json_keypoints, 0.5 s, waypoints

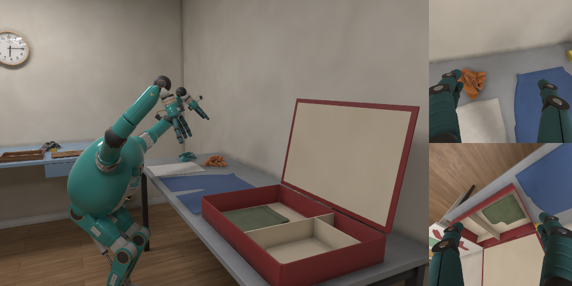R 559 -424 388, 37 3 -93, -8 100 0, 126, tips 0 -75 146, 12 74 147, -12 74 147. L 476 421 384, 66 24 -71, 35 -94 0, 126, tips 0 75 145, 12 -74 147, -12 -74 147. Base. Camera 917 -1692 608, -17 97 -18, 98 18 0
{"right": {"points": [515.2, -427.5, 499.0, 565.3, -497.1, 387.7, 553.6, -351.4, 387.3], "thumb": [0.0, -74.9, 145.6], "index": [11.5, 73.7, 146.7], "middle": [-11.5, 73.7, 146.7]}, "left": {"points": [397.1, 391.8, 469.5, 501.6, 352.8, 384.0, 450.1, 489.5, 383.6], "thumb": [0.0, 75.1, 145.4], "index": [11.5, -74.0, 146.6], "middle": [-11.5, -74.0, 146.6]}, "base": [0.0, 0.0, 0.000]}

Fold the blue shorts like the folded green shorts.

{"right": {"points": [510.5, -380.6, 479.8, 561.5, -446.5, 367.5, 537.5, -304.8, 365.4], "thumb": [0.0, -71.7, 145.6], "index": [11.5, 70.7, 146.7], "middle": [-11.5, 70.6, 146.7]}, "left": {"points": [415.5, 385.8, 452.6, 516.1, 346.9, 363.4, 463.4, 480.8, 361.8], "thumb": [0.0, 71.9, 145.5], "index": [11.5, -70.7, 146.6], "middle": [-11.5, -70.7, 146.6]}, "base": [-0.1, 0.1, 0.000]}
